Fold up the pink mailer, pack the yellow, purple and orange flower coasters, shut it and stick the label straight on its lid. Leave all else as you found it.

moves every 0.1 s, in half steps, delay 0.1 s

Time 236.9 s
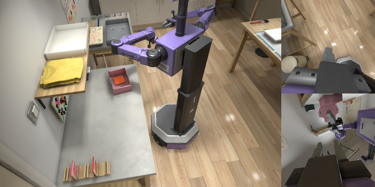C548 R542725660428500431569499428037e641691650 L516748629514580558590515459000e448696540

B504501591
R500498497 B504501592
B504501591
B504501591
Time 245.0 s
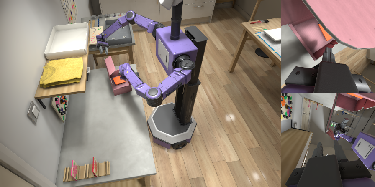C548 R414731576525506403588540525036e474689639 L455754524486583555528451582000e508703424

R485590511525504434500 L510482441534454437536
R492576503519502454500 L506484442534454437500e546516464
L502486444534452437500e545522468
L497488445532452437500
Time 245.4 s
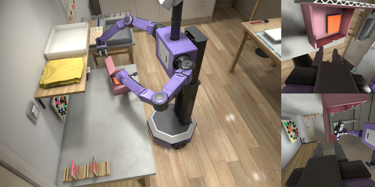C548 R411743579526510404596503526036e469694633 L457751515498574568487433573036e516705416

L495490447532452439500
R500500500 L489492449532452439500
L483494452534452439500
L474494453534454437500
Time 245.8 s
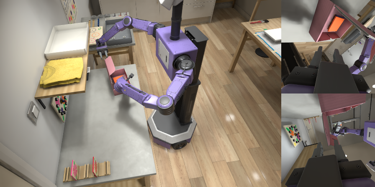C548 R411745579526511404596499526036e468695632 L457749506501560580446433551036e523708412

L470494455534454439500e523520490
L464494456532454439500e519520494
L458494460532452439500e517522496
L449492463532452439500
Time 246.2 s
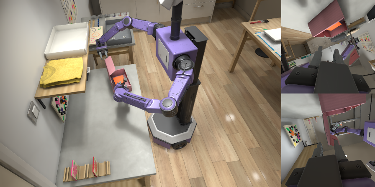C548 R411745579526511404597499526036e468695632 L452748499497544590416451521036e527710410

L439492468532452439500
L420486472532452439500
L412484479532456443500
L429484489524468458500
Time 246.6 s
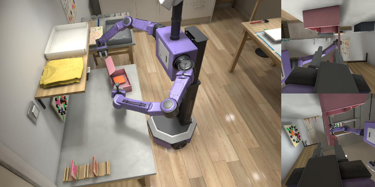C548 R411745579526511404597499526036e468695632 L443747493485530594402482490036e527712410

hold
L486496499
hold
hold
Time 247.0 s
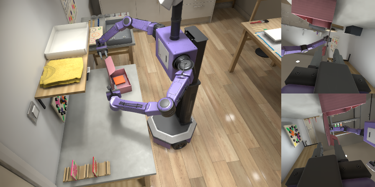C548 R411745579526511404597499526036e468695632 L434745491477524594403502476036e524713412

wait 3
R500500500
hold
hold
R497500492 L508500497498492502500
R498500484500502502500 L514500497498486504500
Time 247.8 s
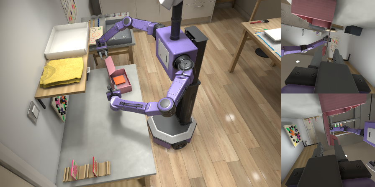C548 R411745579526511404597499526036e468695631 L434745491477524594403502476036e524713412

R504500460 L508500519
R514500441500502504490 L495498546500492502490e491508507
R516500437500500502500 L484500559
R513500447500500500471 L483500553500498500473
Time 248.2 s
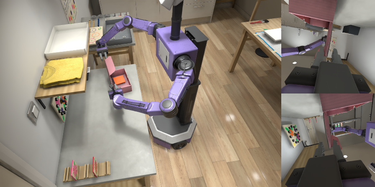C548 R412745572525511404597500525026e468694631 L435745495470524592405500470026e526712411

R507500469 L489500533
L496500518
hold
R506500480498502500500 L500500520500500500500
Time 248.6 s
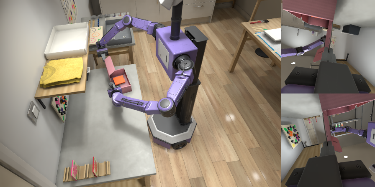C548 R412745569525511404597500525002e468692631 L433745498469524592405500468002e524713412

R510498483498516500500 L504500522500482500500
R516498483498534502500 L510500525500462500500
R522498484498558502500 L517500532500438500500
R530500485498576502500 L521500534500422500500
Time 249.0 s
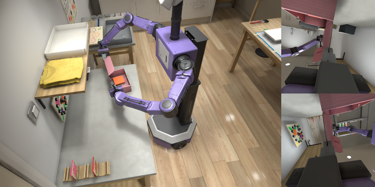C548 R413745569513511402599500514002e470690634 L434745498458524587410500457002e527712411

R532500481498582500500 L521500536502418500500
R532500481498576500500 L519500534502424500500
R530500479496566500540 L515500532502432500540
R522498482496544500540 L510500523500456498540e462496518
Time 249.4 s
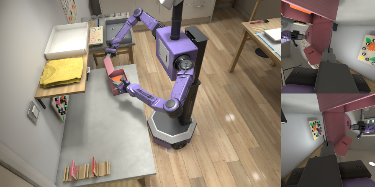C548 R417745568468512406595501468007e491689653 L437745502423523559439499421002e531709407

R513498489496518500540 L505502509500482498540e483494506
R507498491498486500540e473476487 L499500506502514500540e504496496
R502498482500460500531 L493500513506540503540
R499500470502442500500 L484502523508558505518
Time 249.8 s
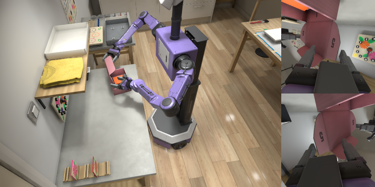C548 R419745567460510409591501459093e503700659 L438745505418523552446500416086e527708409

R498500460502428500500 L481506530508572505500
R503502454502416500500 L481508534508584505500
R505502452502406498500 L481506534509594507500
R507502452502400498500 L483504532513598507500
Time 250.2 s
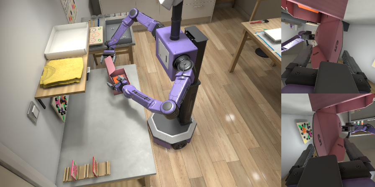C548 R419745561498512401600501498094e482686646 L435745510444519581418501443094e528717411

R512502455502418498500 L487500533513582507500
R520504460500448500500 L496498538
R531502467500480502500 L508498541504520504500
R539498474500502502500 L520496544500498502500
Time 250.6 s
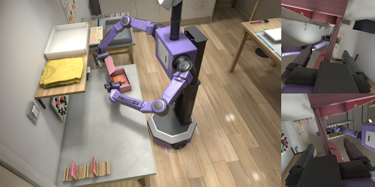C548 R420746553539512409592500539094e465690626 L432746516481512598402500481094e517726423

R539496470500514502500 L516498546500486502500
R528498463500520500488 L503500547500480500488
R514500455500524500500 L487502547500476500500
R507502452500524500486 L479502546498474500476
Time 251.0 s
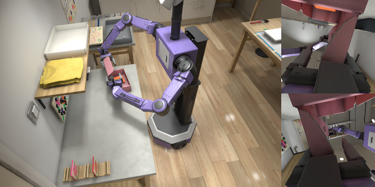C548 R426746549533512406594500533082e467687628 L434745522475512596403500475082e517727424

R505502454500522500500 L480502542498478500500
R504500462500516500494 L483500534498484500495e488506515
R507500473500510504500 L491500525498490504500e495510512
R512502485497506512500 L502502520497496512500e501514508
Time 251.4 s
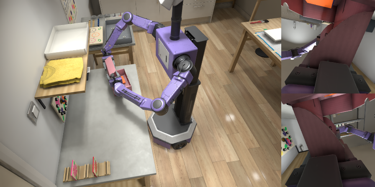C548 R426746542522512403598500522063e468685630 L430746528464512593407499464063e515728425

R522508496493502527500 L518508518491498527500e514520501
R535514508488500543500 L535514515488500543500
R545522510484500557500 L545522516483500555500
R549528513482500563500 L548528519480500562500
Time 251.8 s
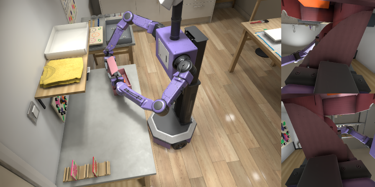C548 R430747542519511402597516520063e470686633 L433747531461510592409484463063e517731426

R547534511480500564500 L546534519480500564500
R545538510479500566500 L543538516479500566500
R539538510482500561500 L539540516480500562500
R531536507485500555500 L531538513483500555500
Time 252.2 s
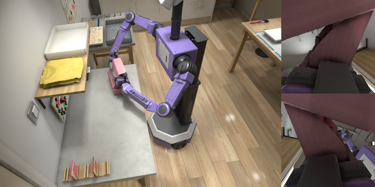C548 R437752544515506401584551516063e474691639 L441752533458506591421449467063e525740427

R522528506488498539500 L521530508488500539500e540548524
R511518507494498523500 L514520501e527532515
R503510506 L508510497497500510500e515516508
R499504506 Le506506501
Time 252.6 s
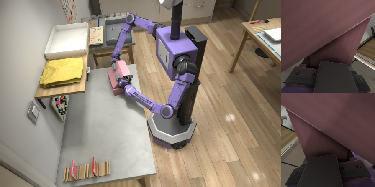C548 R441756545515503401572569513063e475695640 L444756534457502590433432470064e531748430

hold
hold
hold
L502500498500500500512
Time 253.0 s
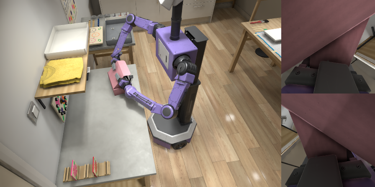C548 R440756546515503401571569513063e475695641 L444756534457503590434431471064e532748430

L509500489
L521498474500498500500
L536496441
L547496408
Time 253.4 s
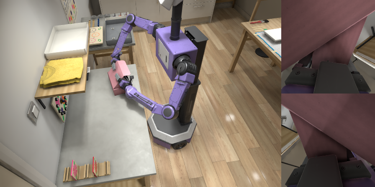C548 R440756546515503401571569513063e475695641 L446756531457503590434431471076e533748429

L556496385e596482443
L552494381498504504500
L524488396476522520500
L490480417450542537500
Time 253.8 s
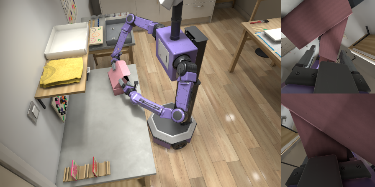C548 R440756546515503401571569513063e475695641 L454756514457504590434430472076e546745420

L469472447429558551500
L467470473418566556500e388424491
L478466500414568558500e387426507
L488464517414568560470e388426519
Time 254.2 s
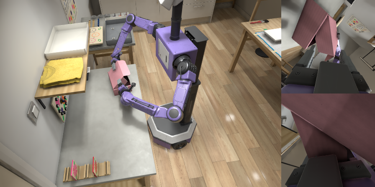C548 R440756546515503401571569513063e475695641 L451751506481530594455413519076e538734415

L497464532414566560500e389420529
L502466540414566560500e392418540
L505466549414568560500e394416552
L507464553414568560500e395408566
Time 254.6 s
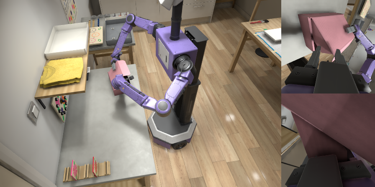C548 R440756546515503401571569513063e475695641 L450746511497568574500426568046e520722418

L508464557414568560500e402406577
L510466559414568562500e409402589
L510468563414568562500e418402602
L510470565414568562500e429404612
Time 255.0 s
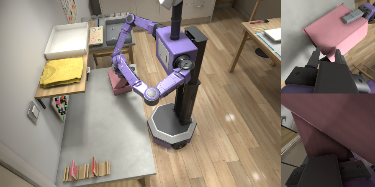C548 R440756546515503401571569513063e475695640 L452740520490593536548473584046e504707430

L507472567414568562500e440408623
L507476567414568562500e453414628
L502484564414568560500e465430629
L498492556418564556500e478444616
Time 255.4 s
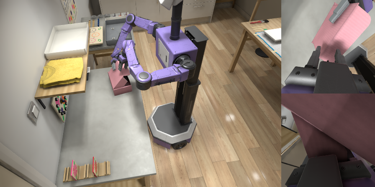C548 R440756546515503401571569513063e475695640 L453736531463593498575531558046e493693448

L496498538442546540500e488468581
L498500520468526523500
hold
hold
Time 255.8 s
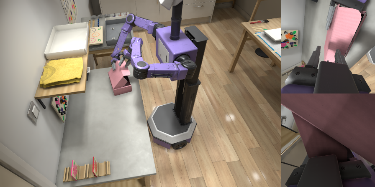C548 R440756546515503401571569513063e475695641 L452736537442579481575561524046e490685463

hold
hold
L495516493502502500500
R500500500500502500513 L489530487502504500500
R501498510 L489530487
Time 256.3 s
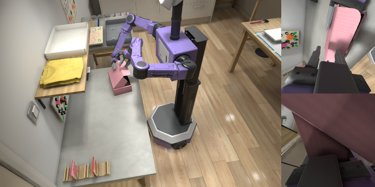C548 R440756546515503401571569513063e475695641 L452736537441579482575562523046e490686464

R499498526 L493518491500502500500
R494496564498502500500
R488496601
R483496627
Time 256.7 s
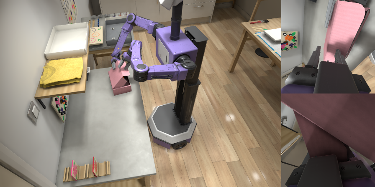C548 R440756549514503401571569513076e477695643 L451740535441579483576561522046e490688462

R481496631
R475496614500500500500
R466496585502496504460
R443496531503478528460
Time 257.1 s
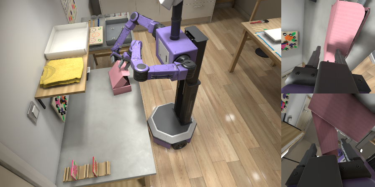C548 R437755569514503401571569512076e485696649 L451740536441579483576562522046e490688462

R424496478505458555460
R419494442506438579464
R431496429507428591500
R448496433507424597500 L498502498
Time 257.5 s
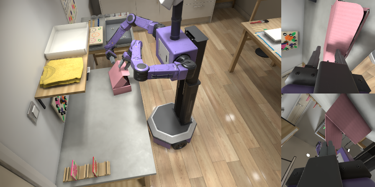C548 R427755571529510405551583524000e474696639 L451740536441579483576562522046e490688462

R464498438507426597500
R474500441507426595500
R481504444509428593500
R485508444509428593500
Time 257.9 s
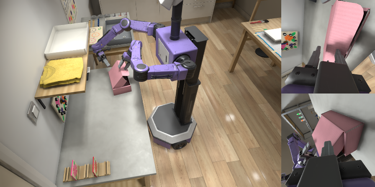C548 R420755561553536424489593536000e462694620 L451740536441579483576562522046e490688462

R492510443509428593500
R496516437507428595500
R499520432507428595500
R504528422509426595500
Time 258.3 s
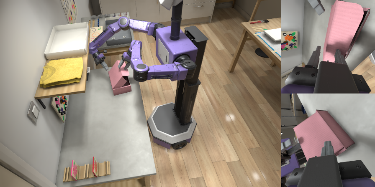C548 R418756552552568448433570524000e460685611 L451740536441579483576561522046e490688462

R507536410509426595500
R510550395509430593500
R511560387506436585500e501466434
R513568411504456559500
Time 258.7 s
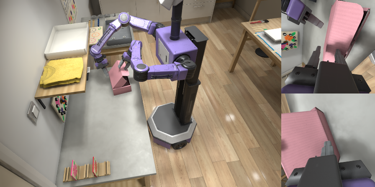C548 R419762538527591469404525491000e461674605 L451740536441579483576562522046e490688462

R513568449501476532500 L500502500500500500496
R512556483 L500508500
R510540501 L500518502
R506520503 L504532502e498520504
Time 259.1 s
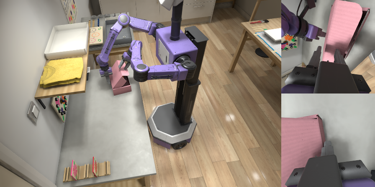C548 R421773527508596474404500472000e460674597 L451740535441579483576562522041e490688462

L506544503e497526506
R500504500500500500500 L504550500e496534502
R500502500 L498552498e498530504
L496552498e498532502
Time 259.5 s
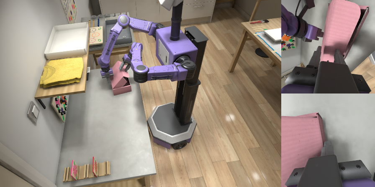C548 R422775527508596474404500472000e460675597 L452746536441579483576562522041e490692462

L496558498e498532504
L500556500e499532506
L504558500e499530506
L508554501e499526506
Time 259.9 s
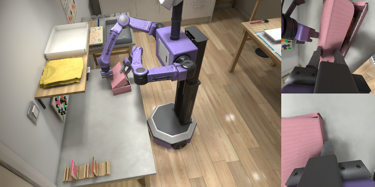C548 R422775527508596474404500472000e459675596 L452754536441579483576561522043e489697463

L508548501e500522504
L506538501e501520506
L508532501500500498509
L514532503503500486500
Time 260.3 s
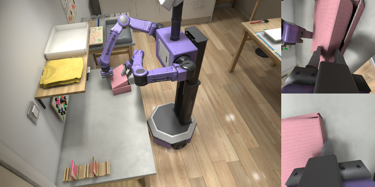C548 R422775527508596473404500472000e460675597 L453762536441579483576562522043e489701464

L522538506509500475511
L525540509512500463500e503528488
L525536509512500459500e506534482
L520532506512500459500
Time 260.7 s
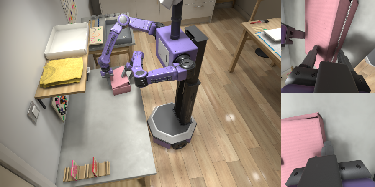C548 R422775527508596474404500472000e459674596 L456767537449585485582553524063e490703463

L514524503512500463500
L508520501509500475500
L504516500
L502512500
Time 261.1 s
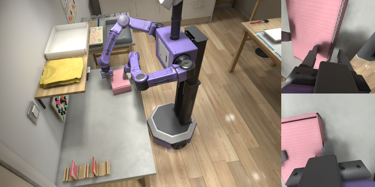C548 R422775527508596474404500472000e459675596 L458771538468594491591533526063e491708461

L500508500500498498500
hold
hold
L500504500500500498500
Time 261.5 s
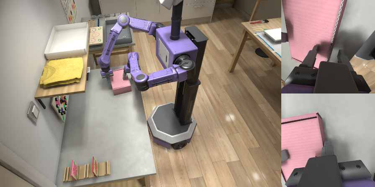C548 R422775527508596474404500472000e459675596 L459772538470595491591532527063e491708461

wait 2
R491480505500502500500 L500468500e499488494
R485458511500504500500 L500436500e497470494
R485428511 L500432500e497466494
R489414509498506498500 Le496472500
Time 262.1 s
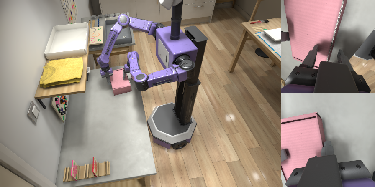C548 R421773528508596474404500473000e460674597 L459769538470595492591531527063e490707461

R480434520485518490500 L502484500
R464470539470534481500 L494492497500500498500
R452500556456548474500 L467478487504502484500
R450516563451556469500 L436460476507502471460e503498486
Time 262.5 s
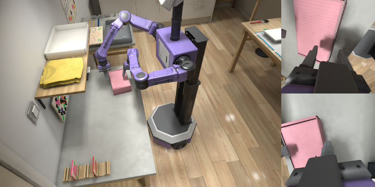C548 R418762530509594467402502481000e462671604 L459763538470595492591531527063e490704460

R452518562449558469500 L413444465512502457460e500498498
R456516556449558469530 L409438461512502455460e499492510
R461516550451556471500 L435454469511502467478
R463514551451554471500 L464474482
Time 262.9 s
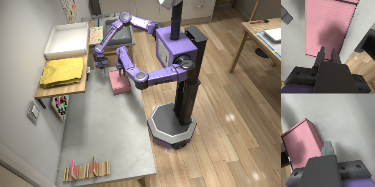C548 R410764540509579440402518509000e463682620 L447756533489599497596511527018e490703460

R463514551451556471500 L488490495503502494500
R465512553449558469500
R465512551449558469500
R465512551449558469500
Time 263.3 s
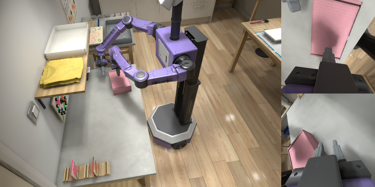C548 R404767548499559419413539530030e468694631 L443753531497600500597503526000e490702461

R465510549451556471500
R465510549451556471500
R463508551449558471500
R463508551449558469500
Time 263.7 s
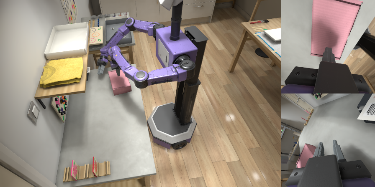C548 R398768556479536409434563540030e473704638 L443753531497600499597503526000e490702461

R463506551449558471500
R465506549451556471500
R465504549451556471500
R463502549451556469500
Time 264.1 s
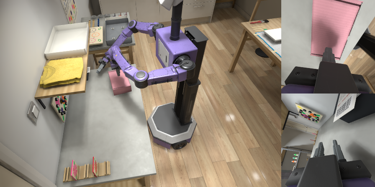C548 R392770564454516413459583537030e478711642 L443753531497600499597503526000e490702461

R459500550449558469500
R457496554449558469500
R455492554449558469500
R455488552453554471500
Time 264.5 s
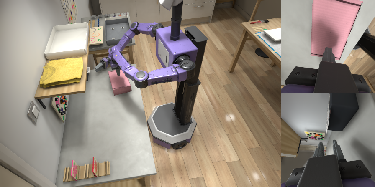C548 R386770572431504428484597520030e482717644 L443753531497600499597503526000e490702461

R466490535466540481500
hold
R493498505
hold
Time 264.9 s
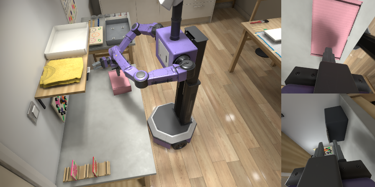C548 R380768579415500447499600501030e484719644 L443753531497600499597503526000e490702461

R500500500498500500500
hold
hold
hold
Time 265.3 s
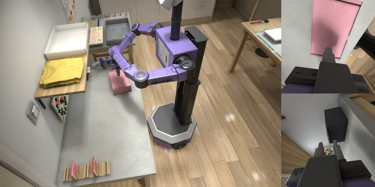C548 R380768579415500447500600500030e484719644 L443753531497600499597503526000e490702461

hold
hold
R500496498
hold
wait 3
